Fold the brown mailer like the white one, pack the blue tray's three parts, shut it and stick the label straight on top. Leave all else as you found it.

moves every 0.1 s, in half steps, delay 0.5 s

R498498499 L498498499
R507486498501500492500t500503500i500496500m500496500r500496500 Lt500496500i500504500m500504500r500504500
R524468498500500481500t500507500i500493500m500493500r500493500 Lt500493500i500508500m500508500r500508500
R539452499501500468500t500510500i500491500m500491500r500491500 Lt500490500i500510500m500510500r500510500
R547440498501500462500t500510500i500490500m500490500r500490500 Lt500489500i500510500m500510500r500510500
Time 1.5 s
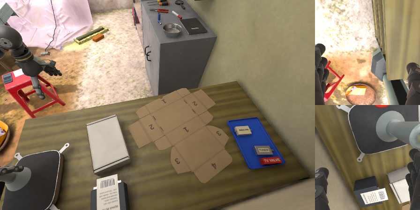C556 R395612251500600501498499600126t500425645i523574647m500574647r477574647e311582231 L369630367499600500502500400126t500576645i523426647m500426647r477426647e286595344

R551436499499500460500t500509499i500490499m500490499r500490499 Lt500491500i500510500m500510500r500510500
R551436499499500460500t500507499i500489499m500489499r500489499 Lt500493500i500510500m500510500r500510500
R543446498502498465500t500506500i500490500m500490500r500490500 Lt500494500i500511500m500511500r500511500
R530460498501498473500t500506500i500490500m500490500r500490500 Lt500494500i500511500m500511500r500511500
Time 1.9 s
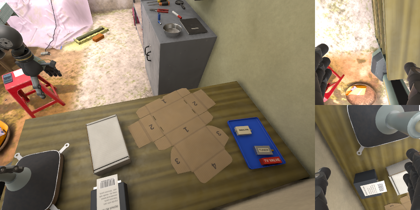C556 R399607251509600501498500600120t500430646i523568647m500568647r477568647e311582230 L369630367499600500502500400120t500570645i523432647m500432647r477432647e286595344

R517478500502500484500t500507500i500489500m500489500r500489500 Lt500493500i500511500m500511500r500511500
R504490499t500509500i500489500m500489500r500489500 Lt500492499i500511500m500511500r500511500
Rt500510500i500495500m500495500r500495500 Lt500491499i500505500m500505500r500505500
Rt500510500i500496500m500496500r500496500 Lt500491500i500504500m500504500r500504500
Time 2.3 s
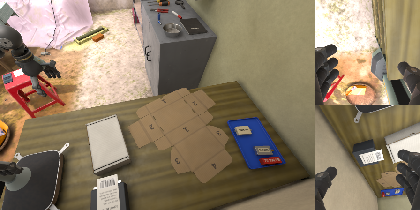C556 R411594251538592501499500600097t500440645i523554646m500554646r477554646e313582225 L369630367499600500502500400098t500560646i523445647m500445647r477445647e286595344

Rt500510500 Lt500490500
Rt500500499 Lt500499500i500502500m500502500r500502500
Rt500507500i500493500m500493500r500493500 L497498497t500492499i500507499m500507499r500507499
R497498497t500500499i500499500m500499500r500499500 L495496496t500500499i500501500m500501500r500501500
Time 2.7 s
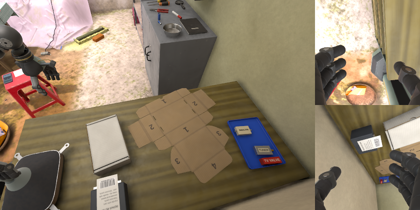C556 R415590251547588502498499600077t500447645i523542646m500542646r477542646e313582222 L369630367499600500502500400077t500552645i523458647m500458647r477458647e286595344

Rt500503500 Lt500497500
Rt500502500 Lt500498500
R496498499
Rt500502500
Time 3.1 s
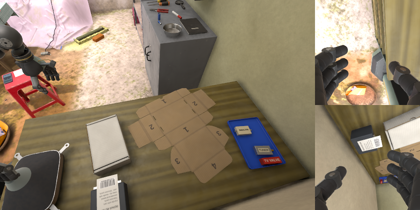C556 R414590251547588502498499600067t500455645i523540646m500540646r477540646e313582222 L369630367499600500502500400067t500545645i523460647m500460647r477460647e286595344

hold
B499505498
B499512495
B498521492
R498496506498500499500 B497529489
R497498508 B496537485
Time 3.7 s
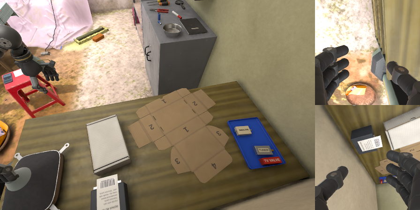C556 R414590251547588502498499600062t500458645i523539646m500539646r477539646e313582222 L369630367499600500502500400062t500541645i523462647m500462647r477462647e285595344

B495544482
B495550480
B494555479
B494558477
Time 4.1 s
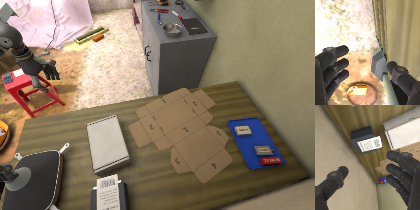C556 R413590252547588501500499600062t500459645i523539646m500539646r477539646e312582226 L370629369499600500500500400062t500541645i523461647m500461647r477461647e286595348

B494562475
B494564474
B494567474
B494567473
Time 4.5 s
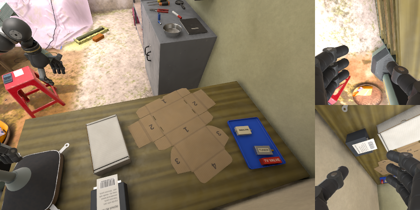C556 R410590263547588498505499600062t500459645i523539646m500539646r477539646e307582241 L372629381499600500495500400062t500541645i523461647m500461647r477461647e287595364

B494566474
B493564474
R497498497 B494562475
B494558477
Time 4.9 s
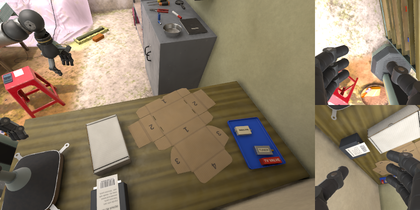C556 R406590278547588495512500599062t500459645i523539646m500539646r477539646e302582263 L377629398499600500488500401062t500541645i523461647m500461647r477461647e291595388

B495554479
B495548481
B496542483
B496535485
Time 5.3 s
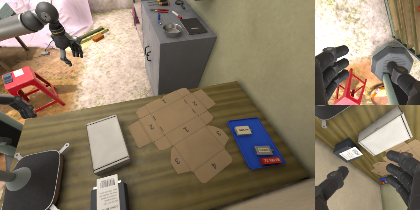C556 R403590294546588491520500598062t500459645i523539646m500539646r477539646e298582287 L385630417499600500480500402062t500541645i523461647m500461647r477461647e298595412

B497528489
B497520492
B498512495
B500504498
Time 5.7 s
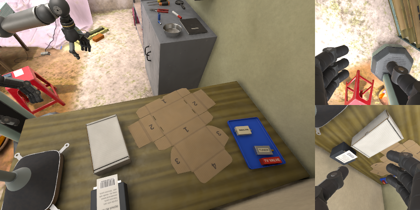C556 R402589307546588488526500596062t500459645i523539646m500539646r477539646e297582307 L391630431499600500474500404062t500541645i523461647m500461647r477461647e305595432

B503503499
B506507497
B510513494
B514518491
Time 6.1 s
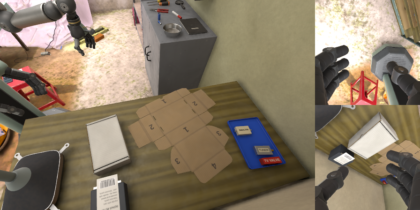C556 R402590314545588486530500595062t500459645i523539646m500539646r477539646e296582318 L395630438499600500470500405062t500541645i523461647m500461647r477461647e309595443

B518522489
B522526487
B525531485
B528534483
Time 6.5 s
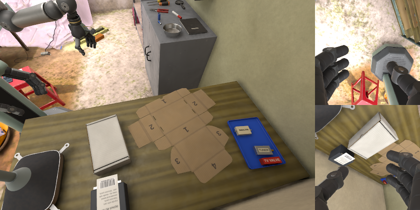C556 R402590314545588486531499595062t500459645i523539646m500539646r477539646e297582320 L397629438499600500469500405062t500541645i523461647m500461647r477461647e311595444

B531538482
B534541480
B537545478
B539546477
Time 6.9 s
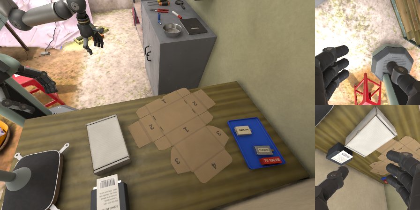C556 R410589316545588484534500594062t500459645i523539646m500539646r477539646e305582325 L409629440499600500466500406062t500541645i523461647m500461647r477461647e323595449

B541549476
B543552474
B545554473
B546555473
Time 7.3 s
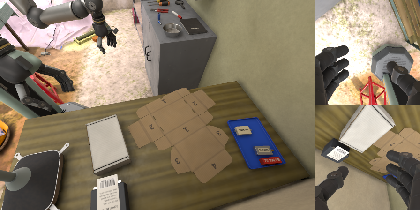C556 R423589318544588482539500592062t500459645i523539646m500539646r477539646e319582333 L429629442499600500461500408062t500541645i523461647m500461647r477461647e344595456

B546555473
B547556472
B547556472
B547556473
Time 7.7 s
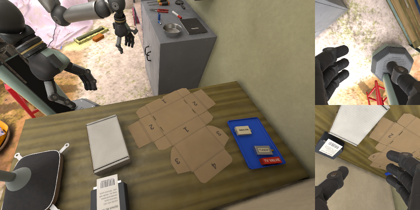C556 R441590320542588479546500589062t500459645i523539646m500539646r477539646e338582342 L456629443499600500454500411062t500541645i523461647m500461647r477461647e372595463

B547556472
B545553473
B544552474
B543552475
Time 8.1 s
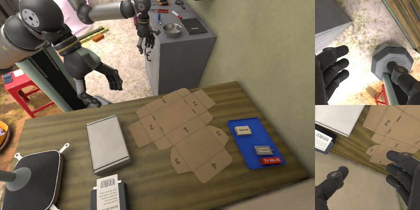C556 R462590321540588475553500585062t500459645i523539646m500539646r477539646e361582351 L487630442499600500447500415062t500541645i523461647m500461647r477461647e404595468

B540549476
B538546477
B536543479
B533539481
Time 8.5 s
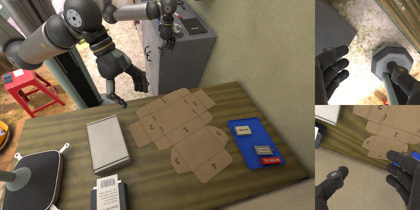C556 R483590319538588472560500580062t500459645i523539646m500539646r477539646e384582358 L518630438499600500440499420062t500541645i523461647m500461647r477461647e437595471

B531537482
B527533483
B523529486
B520525488
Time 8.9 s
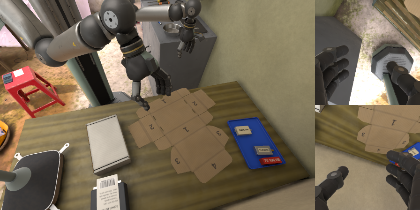C556 R500589317536588469566500575062t500459645i523539646m500539646r477539646e405582363 L544630433499600500434500425062t500541645i523461647m500461647r477461647e467595472

B516520490
B512515492
B509511495
B505506497
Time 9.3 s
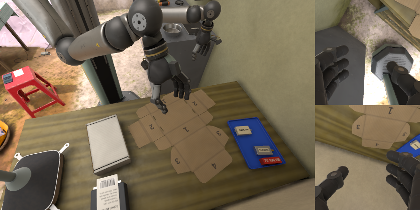C556 R514590314534588467570500572062t500459645i523539646m500539646r477539646e421582365 L564630427499600500430500428062t500541645i523461647m500461647r477461647e489595470

hold
hold
hold
hold
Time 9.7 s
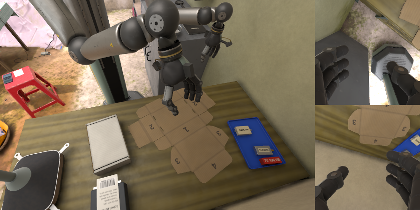C556 R521590312533588466572500569062t500459645i523539646m500539646r477539646e430582366 L575630424499600500428500430062t500541645i523461647m500461647r477461647e501595469

hold
R487506506494510481500 L496494486502518475500
R472514513486520461500 L494488470505538451500
R457518519484526450500 L485482459507550437500
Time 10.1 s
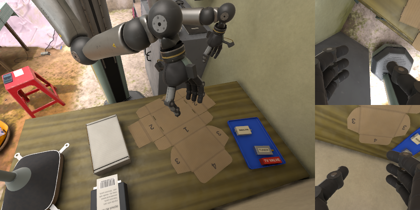C556 R522590311533588466572500569062t500459645i523539646m500539646r477539646e432582366 L577629423499600500428500431062t500541645i523461647m500461647r477461647e503595469

R455516518486526444500 L484478454509556433500
R456524516497522444500 L486484450509560439500
R460530511505518449500 L492490451511560451500
R463528508513514456500 L496490456511560462500
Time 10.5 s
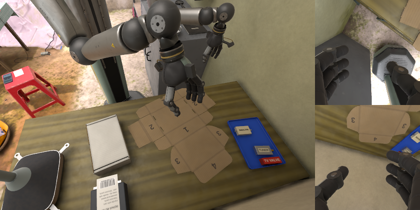C556 R521591312539584462576495565062t500459645i523539646m500539646r477539646e422587366 L577629421512599501422510438062t500541645i523461647m500461647r477461647e502596477

R459528502522510461500 L498488459512562472500e581434529
R454526499533508471500 L496484458510562484500e524476515
R451526493540504482500e504518567 L495482460510560495500e473520503
R454526492543504492500e516504514 L497484461510556501500
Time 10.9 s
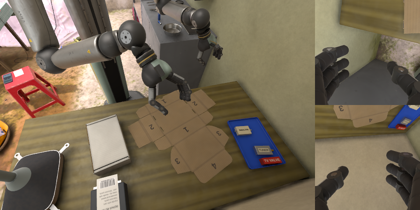C556 R513594315557563448580471553062t500459645i523539646m500539646r477539646e397590361 L575625412551586496417548470062t500541645i523461647m500461647r477461647e514589498

R457528489544504501500e523494466 L500486464510552508500
R460526488546504508500e526484431 L501488466511550510500
R462522489546506514500e529470404 L499490472512546513500
R462518489546510520500e525454386 L497488471514544514500e515504397
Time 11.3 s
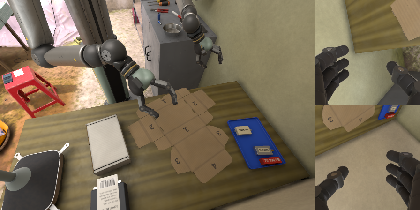C556 R505600315569554452572442538062t500459645i523539646m500539646r477539646e385596377 L575623402562575477426566512062t500541645i523461647m500461647r477461647e532576505

R465512490541512523500e506436369 L495490473516540514500e557474410
R468508493534512525500e476412356 L497486473518534510500e592442443
R468508495529514527500e467392359 L495488477519528511500e619410474
R467510497527514526500e477386379 L497492484519524511500e618394484
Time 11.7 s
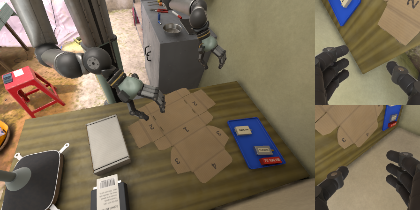C556 R496606314569565469571431515062t500459645i523539646m500539646r477539646e388595374 L574621394546579460434560545062t500541645i523461647m500461647r477461647e519587497

R469508498525516526500e495386399 L498494487522522510500e601390472
R468506499524520529500e513388414 L497492484525522509500e585386451
R469504498521524531500e528390427 L498492482526520509500e567386437
R468504499518524532500e538392441 L496492482528520510500e549390422
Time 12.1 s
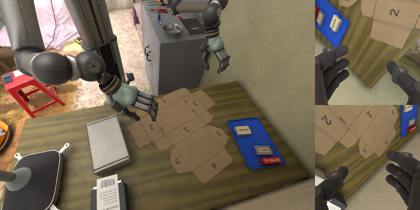C556 R489610313557581486581442490062t500459645i523539646m500539646r477539646e388583348 L573619386526587459446549569062t500541645i523461647m500461647r477461647e529583480

R470504502518526534500e551396452 L493492478530518511500e530390402
R468504506515528537500e564400463 L493490476532518511500e510390383
R468504506512530538500e572408477 L493490476535518510500e485398368
R471502505509528535500e574422488 L495490479533516509500e462414366
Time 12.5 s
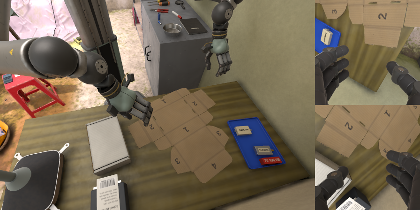C556 R483613313538593497588463470062t500459645i523539646m500539646r477539646e385559326 L572618382513594470457533584062t500541645i523461647m500461647r477461647e551560474

R473500503506526532500e567440496 L495490483529514508500e443434367
R482500504503516522500e550462503 L498490489520508505500e444462406
R492498504501506509500
R498498506
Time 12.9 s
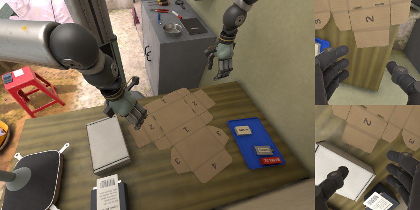C556 R476614313513599504586491450062t500459645i523539646m500539646r477539646e394536315 L571617377502600491468509594062t500541645i523461647m500461647r477461647e558536454

hold
hold
hold
hold
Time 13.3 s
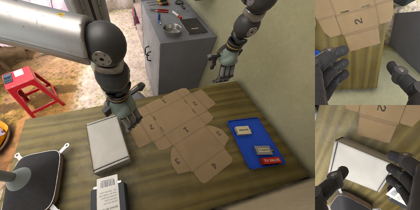C556 R470615313491599509575512435062t500459645i523539646m500539646r477539646e407523314 L570615373496599511478488597062t500541645i523461647m500461647r477461647e549522430

R501498503 L496500505
hold
hold
hold
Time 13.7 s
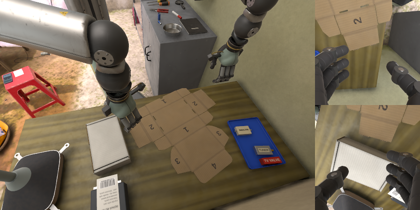C556 R470615314491599509575513435062t500459645i523539646m500539646r477539646e407522314 L571615373496599512478487597062t500541645i523461647m500461647r477461647e549522429

hold
B501500500
B509503499
B520506499
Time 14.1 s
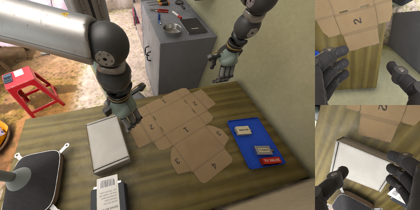C556 R470615314491599509575513435062t500459645i523539646m500539646r477539646e407522314 L570615373496599512478487597062t500541645i523461647m500461647r477461647e549522430

B530509498
B533511498
B530510498
B520507499
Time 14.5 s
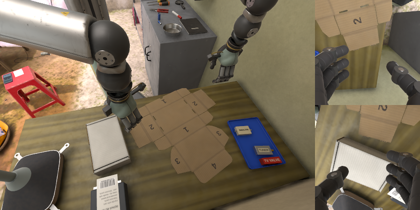C556 R470615314491599509575513435062t500459645i523539646m500539646r477539646e407522314 L570615373496599512478487597062t500541645i523461647m500461647r477461647e549522430

hold
hold
hold
hold
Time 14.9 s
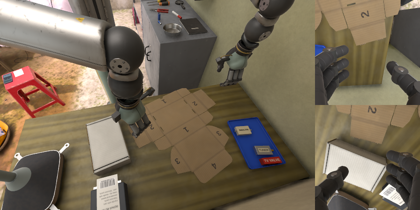C556 R480615307491599509574513434062t500459645i523539646m500539646r477539646e417523308 L580615367496599512478487597062t500541645i523461647m500461647r477461647e558522422

hold
hold
hold
hold
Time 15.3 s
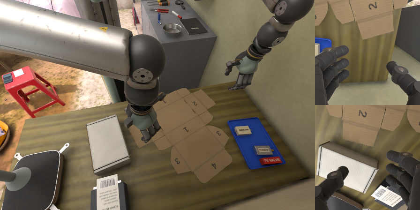C556 R485615305491599509574513434062t500459645i523539646m500539646r477539646e421522305 L586615364496599512478487597062t500541645i523461647m500461647r477461647e565521422

hold
hold
hold
R502508501e510510501 L499508502e491510488
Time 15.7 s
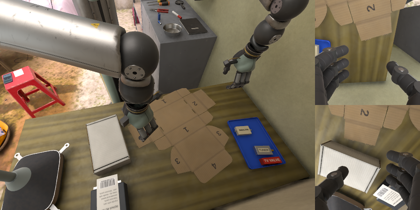C556 R485615305491599509574513434062t500459645i523539646m500539646r477539646e422523306 L585616364496599512478487597062t500541645i523461647m500461647r477461647e563522420

R502520501e508520501 L499520502e491522488
R499528502e506532502 L499530502e493534491
R499536504e506540502 L499536504e493542491
R497548503e508546503 L496546505e491548490
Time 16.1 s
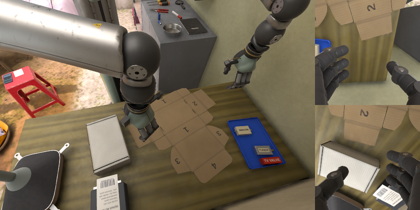C556 R484614306491599509574513434062t500459645i523539646m500539646r477539646e421522306 L585615364496599512478487597062t500541645i523461647m500461647r477461647e564522421

R499544502e508544503 L496544505e491544490
R499538502e508540501 L499538504e493540491
R499536504e506540500 L499536504e494542492
R499542504e506544500 L499542504e493548491
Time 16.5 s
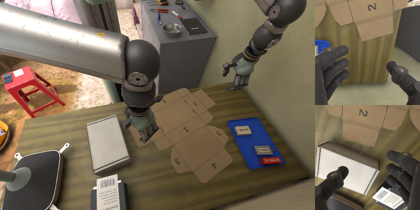C556 R484619305491599509574513434062t500459645i523539646m500539646r477539646e421526306 L585619364496599512478487597062t500541645i523461647m500461647r477461647e564526420

R499542502e506546502 L499542504e493548491
R499542502e508546503 L497542503e493546491
R499540502e508542503 L497540503e494542492
R499540504e506544500 L498540506e494544492
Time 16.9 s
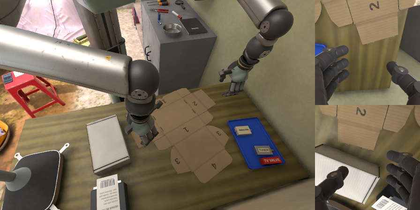C556 R484629305491599509574513434062t500459645i523539646m500539646r477539646e422535306 L585629364496599512478487597062t500541645i523461647m500461647r477461647e563535420

R499540504e506546502 L499540504e494546492
R499542502e506546502 L499542504e493548491
R499540502e506542502 L497540503e493546491
R499536502e506540500 L497536503e494542492
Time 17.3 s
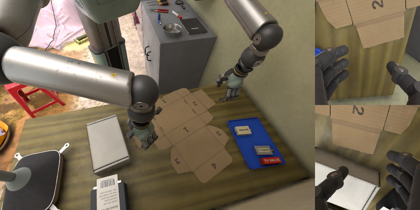C556 R484638305491599509574513434062t500459645i523539646m500539646r477539646e422545306 L585639364496599512478487597062t500541645i523461647m500461647r477461647e563544420

R499538504e506542500 L499538504e494544492
R499534502e506542500 L499534504e496542494
R499526502e504536499 L499526504e496534494
R499512502 L499512504e495518496
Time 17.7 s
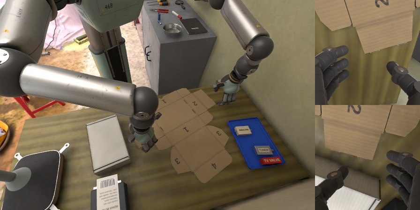C556 R484648305491599509574513434062t500459645i523539646m500539646r477539646e422555306 L585648364496599512478487597062t500541645i523461647m500461647r477461647e563554420

hold
hold
hold
hold
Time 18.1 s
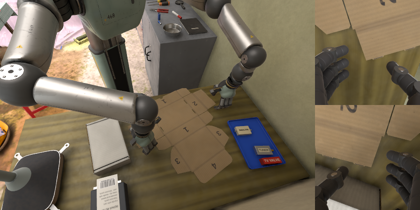C556 R484656305491599509574513434062t500459645i523539646m500539646r477539646e422564306 L585657364496599512478487597062t500541645i523461647m500461647r477461647e563563420

R497510501 L494512504
R497522503e510504501 L489524507e494506494
R495526507e510500501 L488526511e498500495
R495520513500498500500e508500501 L488522515e503498503
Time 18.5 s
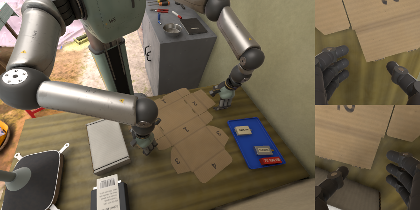C556 R484658305491599509574513434062t500459645i523539646m500539646r477539646e421566306 L585658364496599512478487597062t500541645i523461647m500461647r477461647e564565421

R492514523e506494500 L486514529501498498500e514494522
R493506532498496499500e504486499 L481506542501496498500e524486534
R498502542500492500500e513484500 L475504559500494500500e532482554
R505502546500490500500e518484502 L472504573499490502500e536472559
